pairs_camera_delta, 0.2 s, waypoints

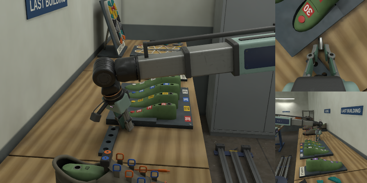R -39 114 1160, 26 75 60, 75 23 -62, 18. Camera 517, 2 -94 -34

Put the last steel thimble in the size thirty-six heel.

position x=+0 y=-6 z=-2 rotation rx=+0.0 ry=+0.0 rz=+0.1 grip=-18
